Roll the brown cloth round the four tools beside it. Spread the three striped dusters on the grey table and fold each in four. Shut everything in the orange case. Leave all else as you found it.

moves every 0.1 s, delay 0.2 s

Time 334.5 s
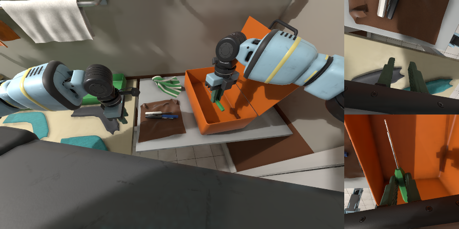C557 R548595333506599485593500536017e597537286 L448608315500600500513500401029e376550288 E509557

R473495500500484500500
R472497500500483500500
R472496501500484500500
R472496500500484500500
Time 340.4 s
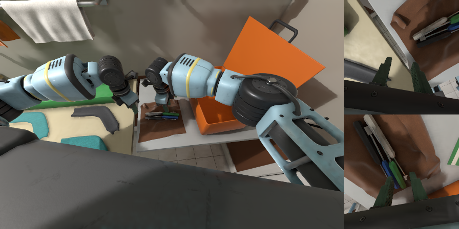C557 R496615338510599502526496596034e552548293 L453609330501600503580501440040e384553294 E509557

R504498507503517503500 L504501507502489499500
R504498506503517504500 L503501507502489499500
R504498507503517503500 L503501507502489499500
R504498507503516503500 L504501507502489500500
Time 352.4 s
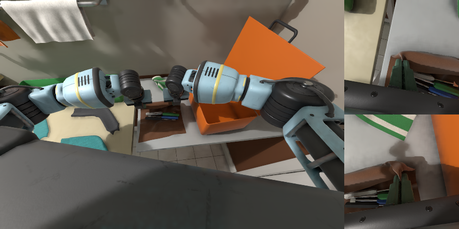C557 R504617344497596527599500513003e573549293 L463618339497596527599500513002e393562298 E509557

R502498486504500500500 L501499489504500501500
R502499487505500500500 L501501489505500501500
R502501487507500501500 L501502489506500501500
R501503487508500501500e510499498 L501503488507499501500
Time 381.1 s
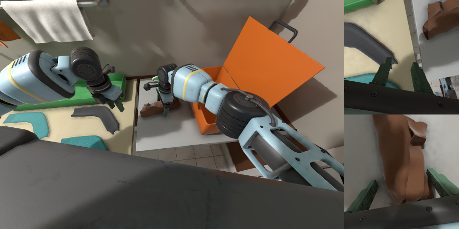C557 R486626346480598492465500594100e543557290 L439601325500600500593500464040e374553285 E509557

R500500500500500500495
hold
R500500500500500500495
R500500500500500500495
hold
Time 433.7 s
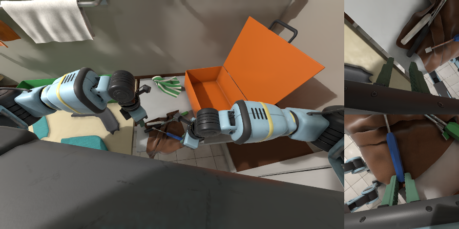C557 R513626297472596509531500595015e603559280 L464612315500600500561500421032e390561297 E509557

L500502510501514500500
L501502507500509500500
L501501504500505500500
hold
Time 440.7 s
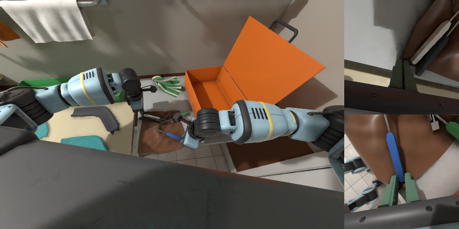C557 R513626297472596509531500595015e603559280 L459626337500600500515500401002e394563298 E509557

hold
L500500504
L499500507
L498500511
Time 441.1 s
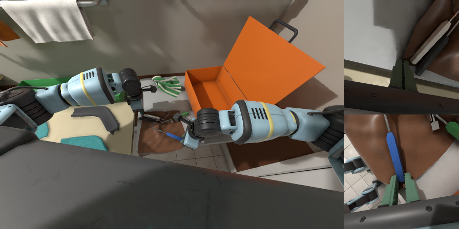C557 R513626297472596509531500595015e603559280 L459627338500600500515500401002e394563298 E509557

L498500514
L498500516
L497499516
L497499516
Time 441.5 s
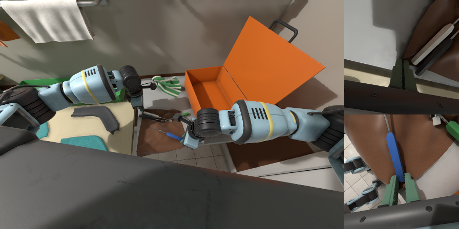C557 R513626297472596509531500595015e603559280 L458627343500600500515500401002e396563300 E509557

L497500516
L498500515
R500501501 L498500515
R499501504 L498500513e505496504
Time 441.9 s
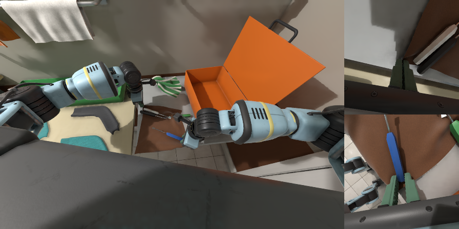C557 R513626297472596509531500595015e603559280 L457626350500600500515500401002e399563301 E509557

R498501506 L499500511
R498500507 L499500510
R498500507 L499501509
R498501506 L499501507
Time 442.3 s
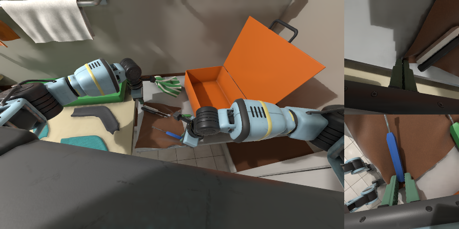C557 R512626299472596509531500595015e602559280 L457626355500600500515500401002e401562303 E509557

R498501504 L499500505
L500500503
hold
hold
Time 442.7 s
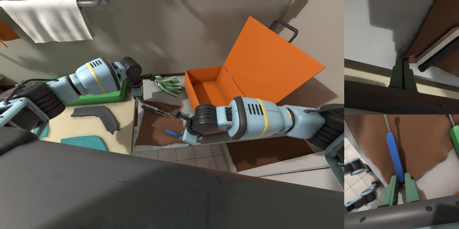C557 R512626301472596509531500595015e601559281 L456627357500600500515500401002e402562304 E509557

hold
hold
hold
hold
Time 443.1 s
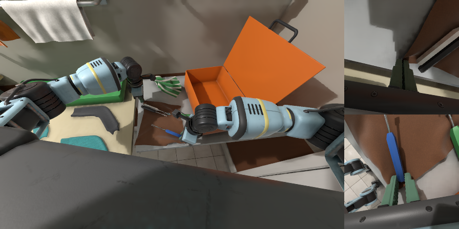C557 R512626301472596509531500595015e601559281 L456627357500600500515500401002e403562304 E509557

hold
hold
hold
hold
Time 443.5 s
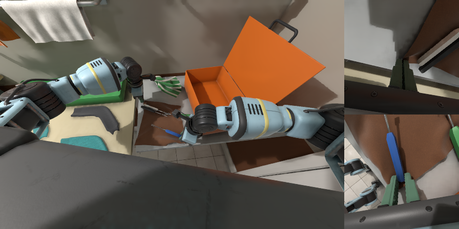C557 R512626301472596509531500595015e601559281 L456627357500600500515500401002e403562304 E509557

hold
R499498501500499499500
R498494502500498498500
R497490504499497496500
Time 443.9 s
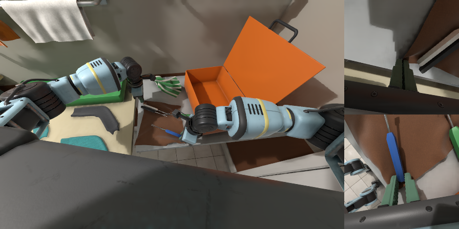C557 R512625301472596509531500595015e600558281 L456627357500600500515500401002e402562304 E509557

R496489505499495495500
R493491508499492493500
R492494512498491491500 L500500500
R491496514498490490500
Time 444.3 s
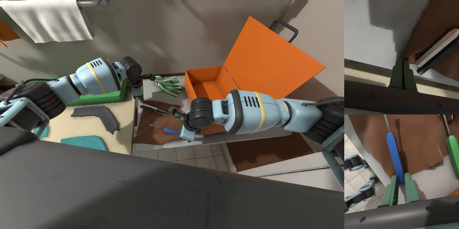C557 R510622303479598506523499597015e595554285 L456627357499600500516500401002e402562304 E509557

R491497515498490490500
R492499513498490491500
R494502512497491493500
R495506511496493495500
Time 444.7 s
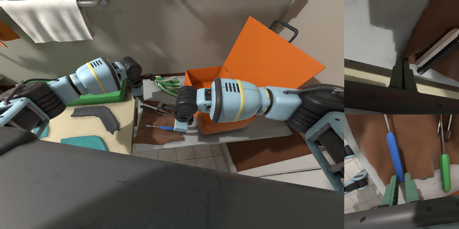C557 R506621309493600501508500600015e583551290 L456627357500600500515500401002e403562304 E509557

R496509509496495496500
R497510505497497497500
R498509503
R500506502500499500500
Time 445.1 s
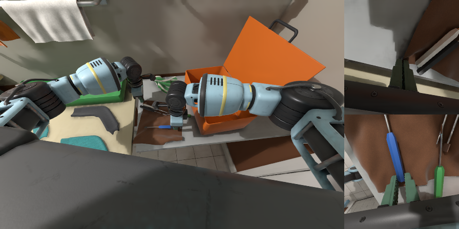C557 R505624313500600495500505600015e575552292 L456627357500600500515500401002e403562303 E509557

R500504501500499500500
hold
hold
hold
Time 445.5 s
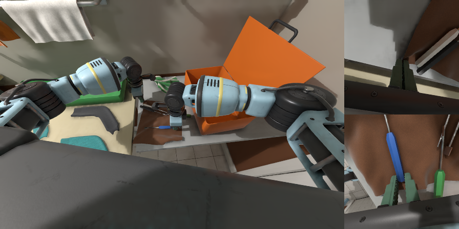C557 R504626314500600495499505600015e574553292 L456627357500600500515500401002e402562304 E509557

hold
R500502500
hold
R500503500
R500500500
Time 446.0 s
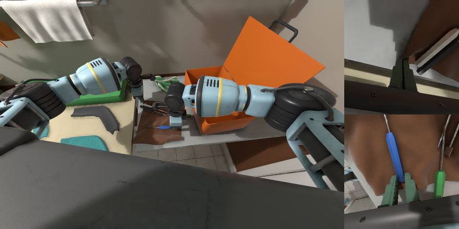C557 R504626314500600495499505600015e574553292 L456627357500600500515500401002e402562304 E509557

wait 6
R501501501
R503501502500499500500 L499500499
R504501503499497500500
R505501504499497500500 L498500499
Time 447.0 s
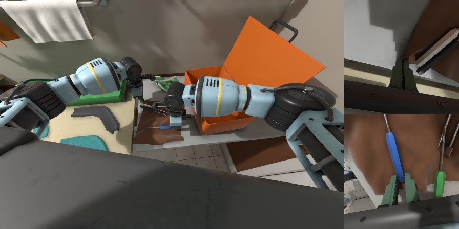C557 R505626314500600495499505600015e575553292 L456627357500600500515500401002e402562304 E509557

R505501505500497499500 L498500499
R505501505500497499500 L499500498
R505501504500497500500 L499500498
R504501504500498500500
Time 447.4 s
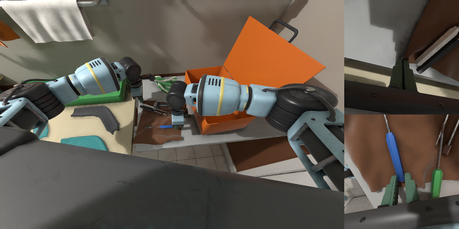C557 R506626316500600494494506600015e575553292 L456627356500600500515500401002e401562303 E509557

R503501503
L499500500
R501501501
hold
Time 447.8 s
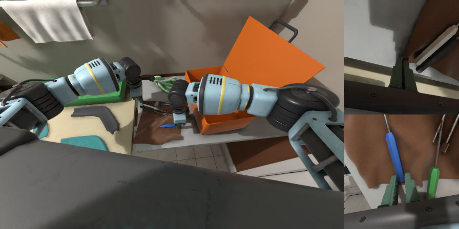C557 R508626317500600494491506599015e576553292 L455627356500600500515500401002e401562303 E509557

hold
R499500500
R498500500
R496499499
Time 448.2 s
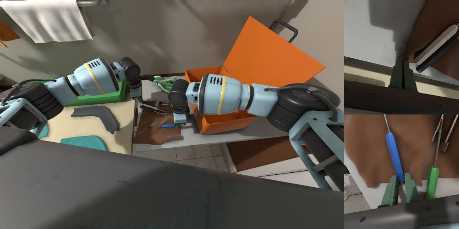C557 R508626317500600494492506599015e576553292 L455627356500600500515500401002e401562303 E509557

R494499498500502500500
R492499498500503500500
R492500498500504500500
R493501498500504500500
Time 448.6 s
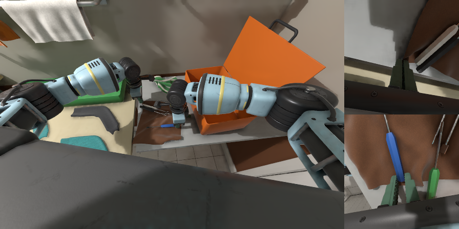C557 R506626317501600494493506600015e574553292 L455627356500600500515500401002e401562303 E509557

R494501498500503500500
R497501499
hold
R500501500
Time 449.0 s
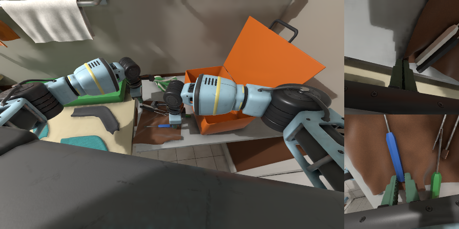C557 R503626316500600494498506600015e572554292 L455627356500600500515500401002e401561303 E509557

hold
hold
R500501500500500500513
hold
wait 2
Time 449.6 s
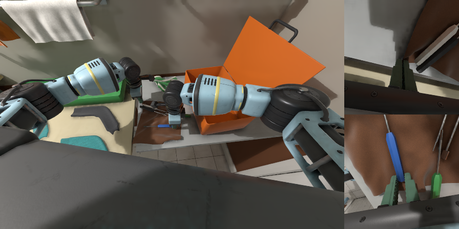C557 R503626316500600494498506600026e572554292 L455627356500600500515500401002e401562303 E509557

hold
hold
R500497500
R500493500
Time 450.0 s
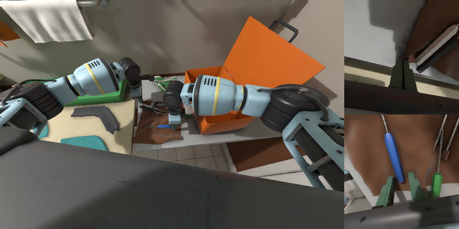C557 R503626316500600494498506600028e572554292 L455627356500600500515500401002e401561303 E509557

R500488500
R500485500500501499503
R502485502
R505487505501501499500
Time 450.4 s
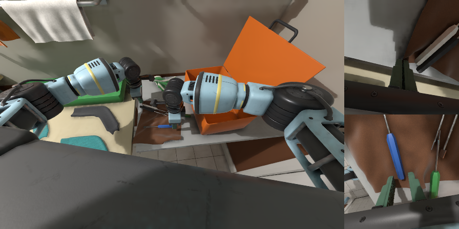C557 R503622316501600494499506600030e573551292 L455627356500600500515500401002e401561303 E509557

R511491510501503497500
R515494514502504495500e501489501
R518497517503504494500
R518499517503504495500
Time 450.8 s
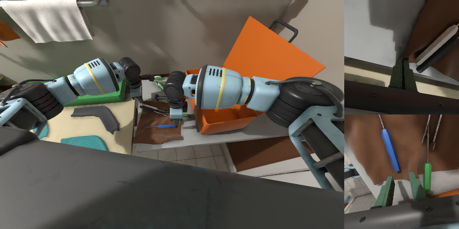C557 R507618320505600496503504600031e574548293 L455627356500600500516500401002e401562303 E509557

R516503515502504495500
R513504515501503496500
R510507513500502497500 L500500500
R509508511500502497500
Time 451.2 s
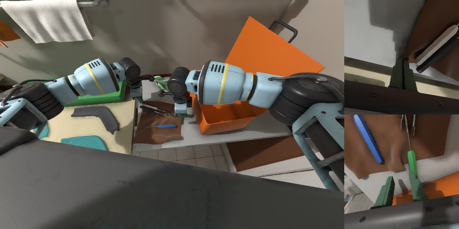C557 R514618327512599498508501600031e574547293 L455627356500600500515500401002e401562303 E509557

R507506508
R505504506500501498500
hold
hold
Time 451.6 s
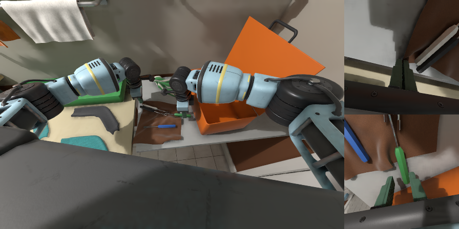C557 R518621331515599498511500599031e572548293 L455627356500600500515500401002e401562303 E509557

hold
R500502500
R500504500
R500506500500499500500
R500508501
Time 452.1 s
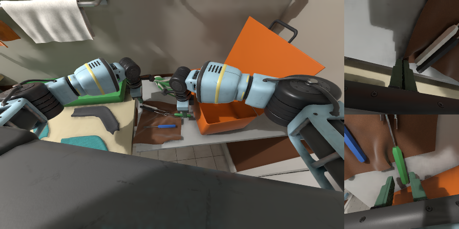C557 R518622331515599498511500599031e572549293 L455627356500600500515500401002e401562303 E509557

R500509501
R500509501
R500507501
R500505500500500501500
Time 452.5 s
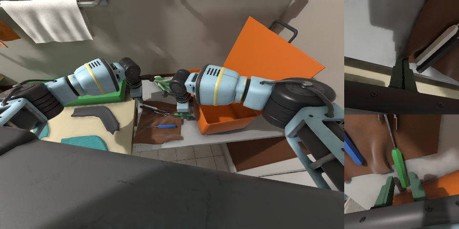C557 R518625332515599498510500600031e571551293 L455627356500600500515500401002e401562303 E509557

hold
hold
hold
R500500500500500500470
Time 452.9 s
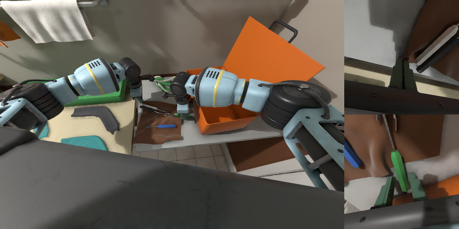C557 R518627332515599498510500600031e571552293 L455627356500600500515500401002e401562303 E509557

hold
hold
hold
hold
hold
